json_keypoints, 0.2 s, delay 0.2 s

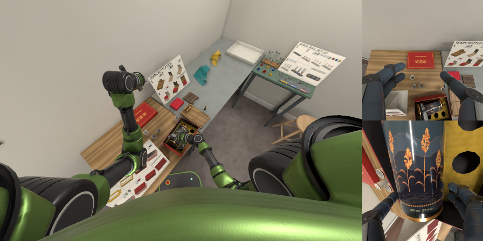R 403 -2 872, 12 49 -86, -61 -64 -45, 99, tips 0 -59 146, 12 58 146, -12 57 147. L 576 178 1297, 45 35 -82, 61 -80 0, 70, tips 0 44 145, 12 -43 146, -12 -42 147. Base. Camera 97 -9 1783, 47 -6 -88, -13 -99 0
{"right": {"points": [388.7, -61.4, 975.3, 440.1, 36.0, 899.0, 366.7, -41.0, 844.7], "thumb": [0.0, -58.8, 145.5], "index": [11.5, 58.1, 146.3], "middle": [-11.5, 57.4, 147.0]}, "left": {"points": [521.1, 136.7, 1395.8, 602.7, 142.6, 1297.2, 548.4, 213.9, 1297.3], "thumb": [0.0, 44.0, 145.4], "index": [11.5, -43.0, 146.5], "middle": [-11.5, -42.4, 146.7]}, "base": [0.0, 0.0, 0.000]}

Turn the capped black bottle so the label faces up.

{"right": {"points": [388.7, -60.6, 972.3, 437.3, 33.8, 894.1, 370.1, -36.8, 843.9], "thumb": [0.0, -54.3, 145.5], "index": [11.5, 52.5, 147.2], "middle": [-11.5, 53.9, 147.0]}, "left": {"points": [521.6, 137.0, 1395.5, 603.3, 142.5, 1296.8, 548.6, 214.5, 1296.9], "thumb": [0.0, 44.0, 145.3], "index": [11.5, -43.1, 146.4], "middle": [-11.5, -42.8, 146.8]}, "base": [0.0, -0.1, 0.000]}
